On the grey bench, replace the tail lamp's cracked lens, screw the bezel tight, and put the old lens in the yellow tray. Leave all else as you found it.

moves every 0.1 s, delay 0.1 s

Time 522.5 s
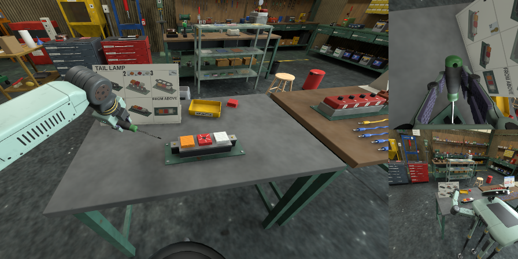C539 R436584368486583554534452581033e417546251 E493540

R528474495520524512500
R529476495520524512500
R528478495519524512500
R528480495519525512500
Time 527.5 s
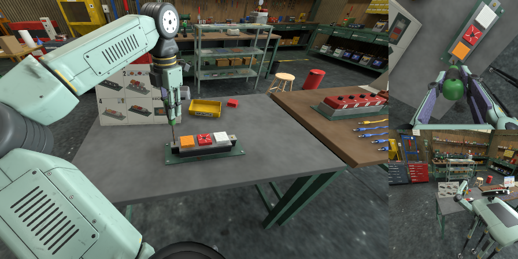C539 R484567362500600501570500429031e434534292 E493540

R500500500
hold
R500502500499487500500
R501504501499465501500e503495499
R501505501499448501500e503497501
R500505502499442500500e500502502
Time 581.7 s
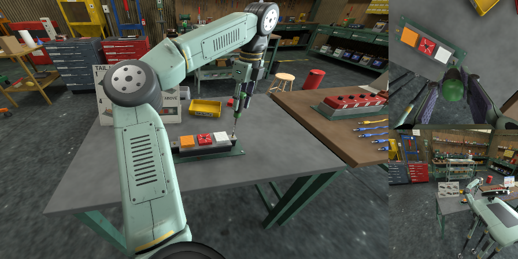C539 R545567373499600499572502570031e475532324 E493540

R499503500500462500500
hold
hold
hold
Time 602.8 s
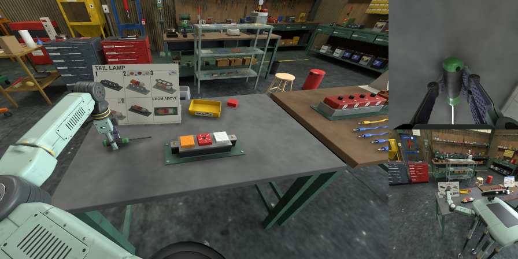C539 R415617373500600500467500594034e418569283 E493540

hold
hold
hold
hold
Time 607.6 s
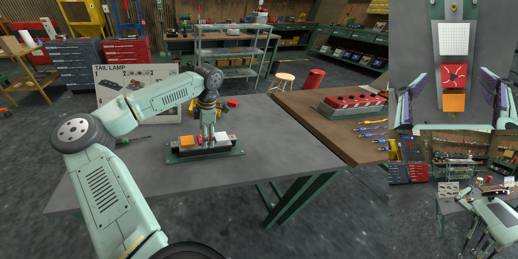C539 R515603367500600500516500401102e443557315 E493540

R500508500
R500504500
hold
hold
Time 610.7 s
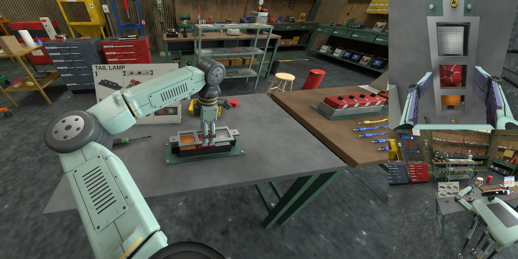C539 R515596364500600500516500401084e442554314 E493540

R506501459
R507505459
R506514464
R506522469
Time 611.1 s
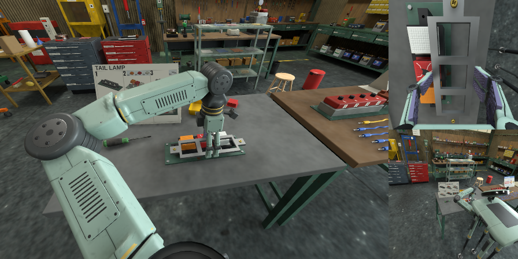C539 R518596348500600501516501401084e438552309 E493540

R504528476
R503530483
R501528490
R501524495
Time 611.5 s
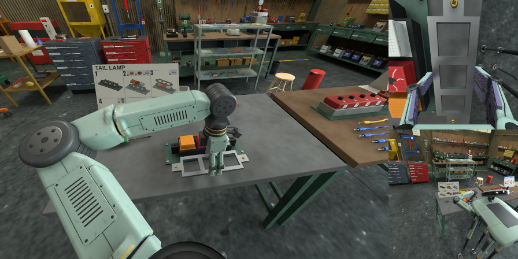C539 R519607338500600500516500401084e435556308 E493540

R500518499
R500514499
R500508500
R500504500
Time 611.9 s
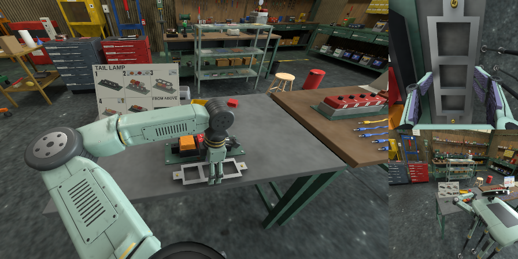C539 R520616337500600500516500401084e434560308 E493540

hold
hold
hold
R500500500500500500511
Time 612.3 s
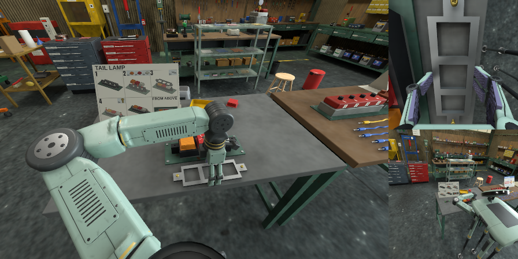C539 R520617337500600500516500401084e434561308 E493540

hold
hold
hold
hold
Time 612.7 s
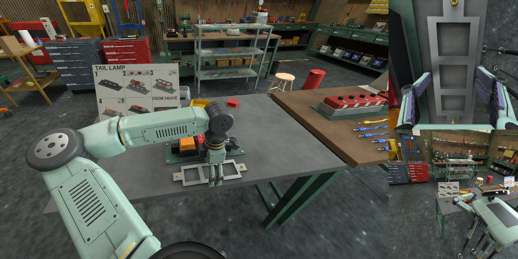C539 R520617337500600500516500401095e434561308 E493540

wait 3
R500495500
R500489500
R500479500501497499500e500494498
R500471500503494497500
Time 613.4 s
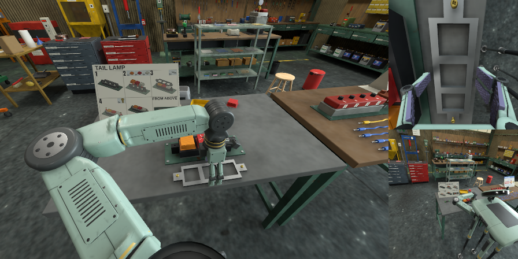C539 R520615337500600500516500401095e434560308 E493540

R500464501506489496500
R501461501508484494500
R501463503510479493500
R500471506511477492500
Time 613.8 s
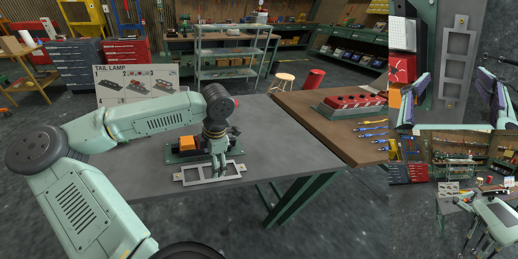C539 R520601337505600508531506405095e432555303 E493540

R499481510513474490500
R498489513514472489500
R497493515515470489500
R497495516515471490500
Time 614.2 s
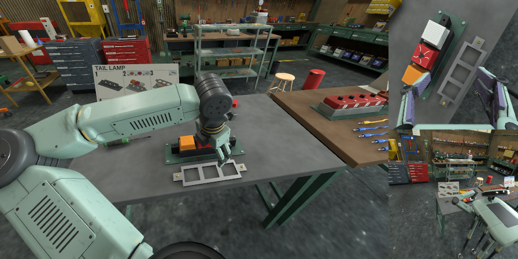C539 R519592341511595529565515426095e428550295 E493540

R498496516515470489500e498490490
R498497516515470489500e502488495
R497497515515470489500e505496505
R496497515516470489500e508502515
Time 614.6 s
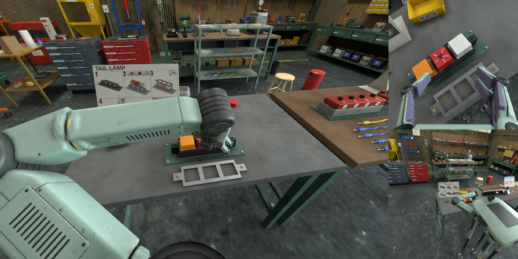C539 R518590348507585553592515463095e427545290 E493540

R497497514514473490500e511501519
R497498513513475491500e514506525
R498500509509482494500e512509523
R499503506506488496500
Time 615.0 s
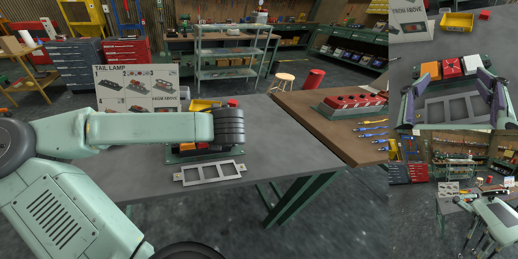C539 R517589353494572569600504505095e431546297 E493540

R499504503503494498500
R500503500
hold
hold
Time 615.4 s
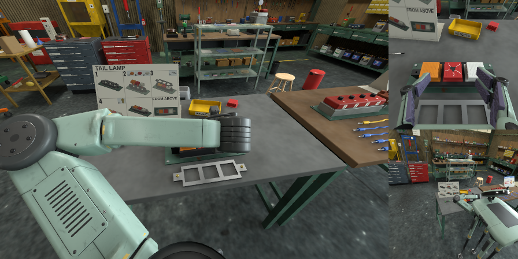C539 R517591355489568572599499516095e434547302 E493540

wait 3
R500501501500500500463
R500502502
R499505504
R499506505
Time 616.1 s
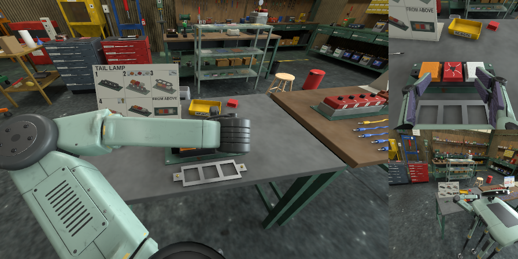C539 R517591356489568572599500516089e434547302 E493540

R499508505
R499508506
R499508506
R499508506
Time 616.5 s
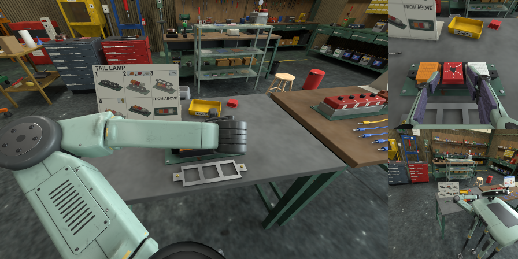C539 R516595358489568572599500516058e433549302 E493540

R499508507
R498509508
R498510509
R499510509
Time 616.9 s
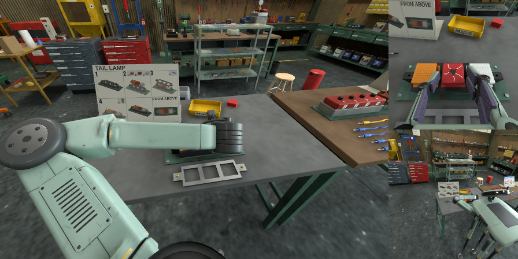C539 R515598361489568572599500516058e433551303 E493540

R499509510
R499508509
R499506506
R499504504
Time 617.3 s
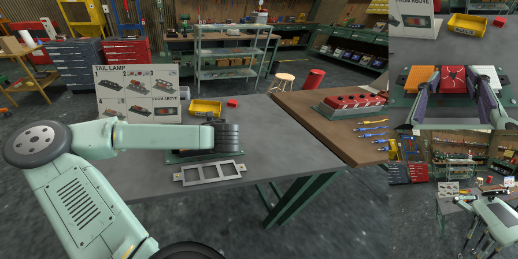C539 R515602365489568572599500516058e433553304 E493540

hold
hold
hold
R500500500500500500491
hold
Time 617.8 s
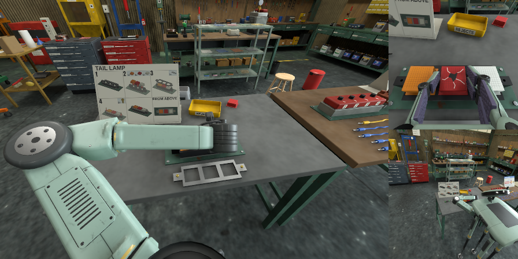C539 R515603366489568572599500516058e433554304 E493540

hold
hold
hold
hold
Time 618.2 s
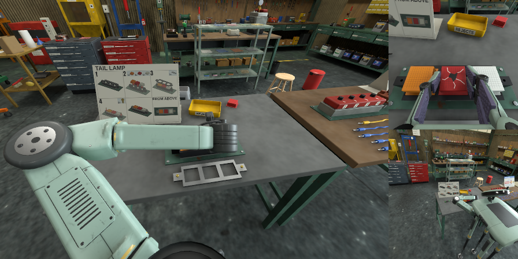C539 R515603366489568572599500516054e433554304 E493540

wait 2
R500498500
R500496500
R500490500
R501485501
R501481505
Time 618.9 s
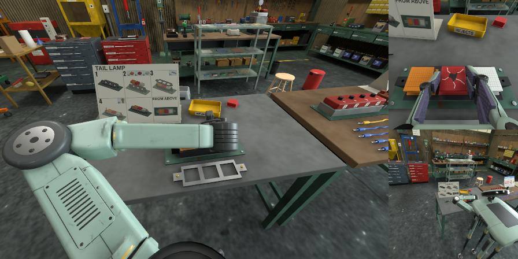C539 R515600366489568572599500516053e433552304 E493540

R501480511500501501500
R502483524500502501500
R503487536500503500500
R503492547500503500500
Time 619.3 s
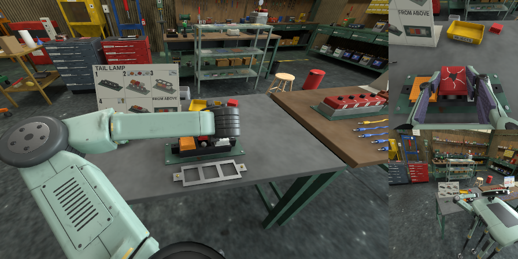C539 R515593371489568572599501514053e434550304 E493540

R504494552501503500500
R505496555501504499500
R505498556501504499500
R504500556501504500500
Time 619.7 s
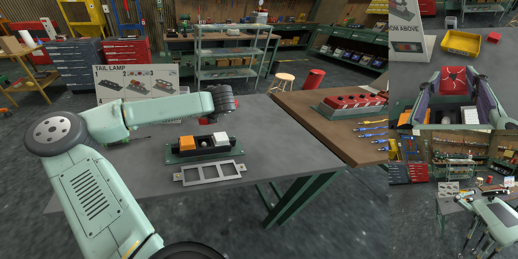C539 R517590391492569572599500510053e439552311 E493540

R504501555501504500500
R504503554501504500500
R504505554501504500500
R504506555502504500500
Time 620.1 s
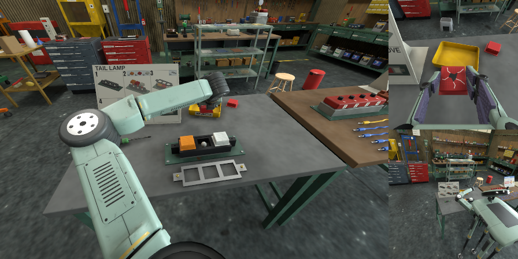C539 R519591414496569572600500505053e447556319 E493540

R504508554502504500500
R504510548501504500500
R503513538501503500500
R502516525501502500500
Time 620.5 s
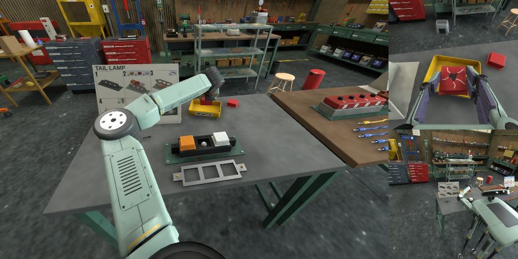C539 R521594436500569573600500500053e458561327 E493540

R501517514
R500514505
R500510501
hold
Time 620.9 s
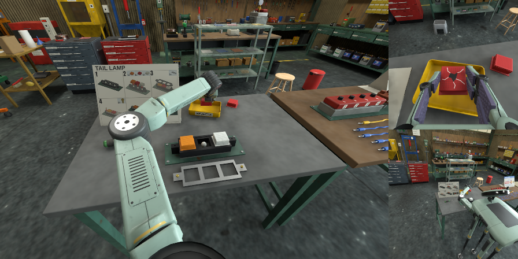C539 R521600443501568573600500498053e461565330 E493540

hold
hold
R500504500
R499509500
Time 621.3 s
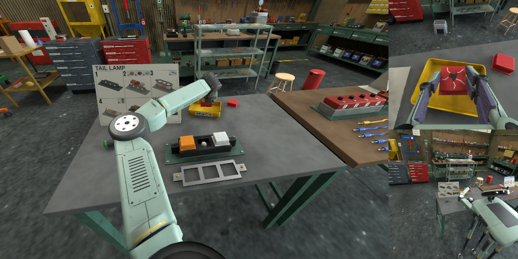C539 R521601443501568573600500498053e461566330 E493540

R499516500
R499520500
R499520500
R499516500
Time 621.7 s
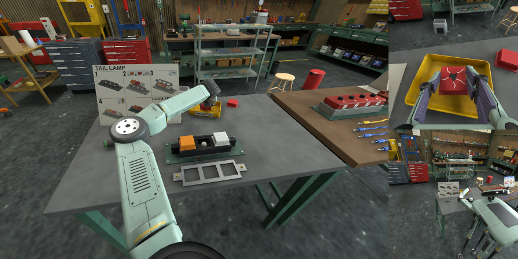C539 R521608443501568573600500498053e461569330 E493540

R500510500
R500505500
R500502500
hold
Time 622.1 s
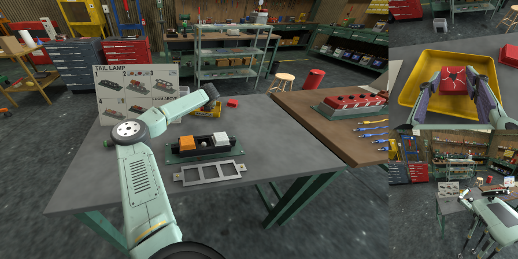C539 R521612443501568573600500498053e460571330 E493540

hold
hold
R500500500500500500522
hold
hold
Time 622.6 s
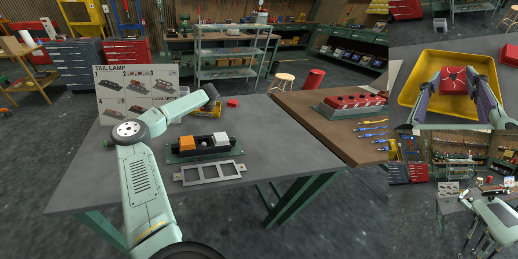C539 R521612443501568573600500498055e460571330 E493540

hold
hold
hold
hold
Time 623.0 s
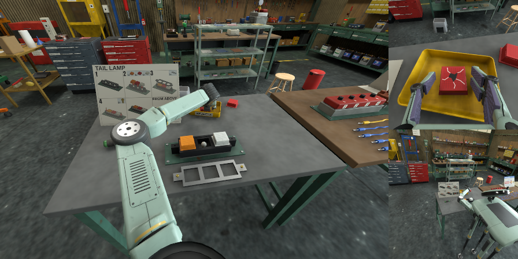C539 R521612443501568573600500498076e460571330 E493540

hold
R500496498
R500490497
R501481495e498486497
R504475495500501500500
R514474498500504500500
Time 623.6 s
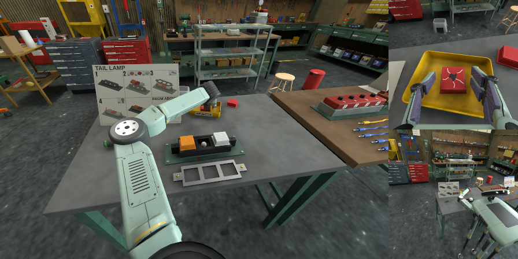C539 R521606442501568573600500498076e460566330 E493540

R526476504500508500500
R540483512499512500500
R550488518500515500500
R556495521500517499500
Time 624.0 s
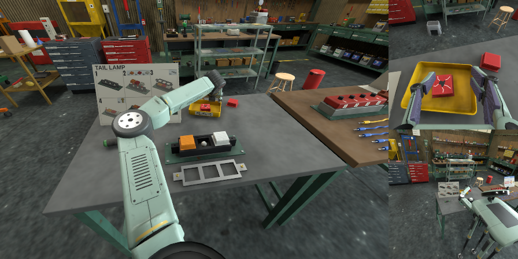C539 R534597445511569572599500484076e470564334 E493540

R557500522500518500500
R552505520501516500500
R543509516501513500500
R529511511501509500500
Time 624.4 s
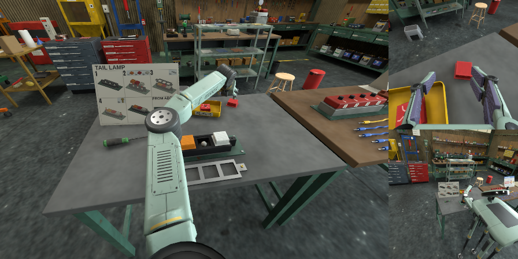C539 R553597452526569568593500464076e484567338 E493540

R516511506501505500500
R506508503
R501504502
hold
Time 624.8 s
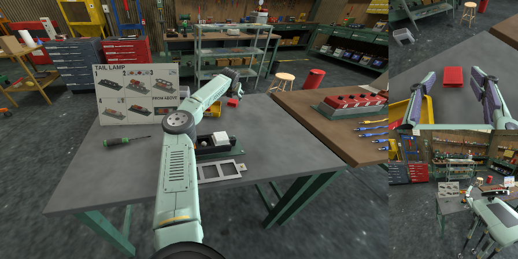C539 R562601455532568566590500456076e493570340 E493540

R500501500
hold
hold
hold
R501503501500500499497
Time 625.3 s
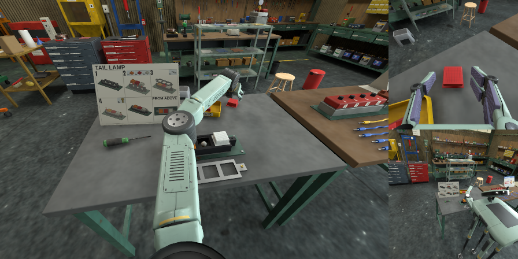C539 R562602456532568566590500456076e493571340 E493540

R501506503
R502510505
R503512506
R504514507
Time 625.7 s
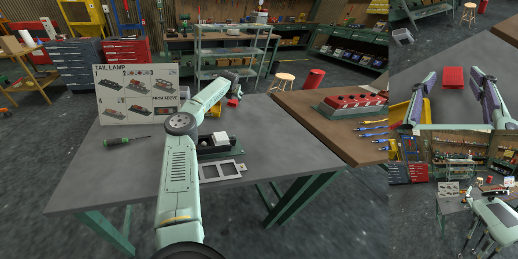C539 R563605457533568566590500456073e495572340 E493540

R503515507
R504514506
R502512506
R502509504
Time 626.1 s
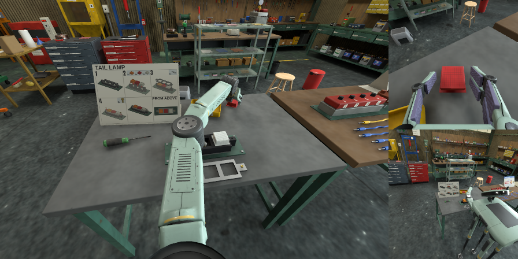C539 R564611460533568566590500456073e500575341 E493540

R501506503
hold
hold
hold
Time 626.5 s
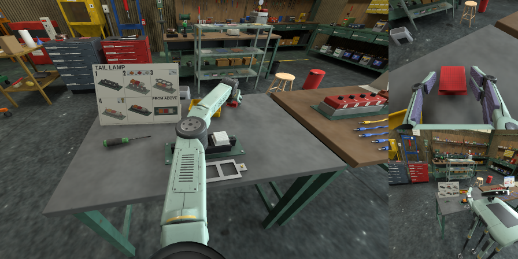C539 R565613461533568566590500456073e502576341 E493540

R500500500500500500476
hold
hold
hold
hold
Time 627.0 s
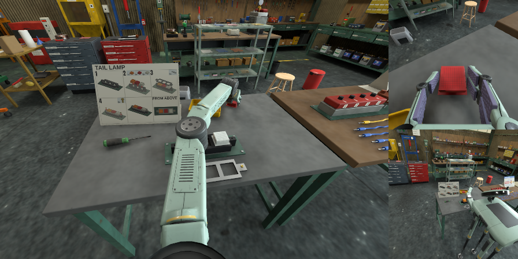C539 R565613461533568566590500456057e502576341 E493540

hold
hold
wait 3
R500498500
R500494500
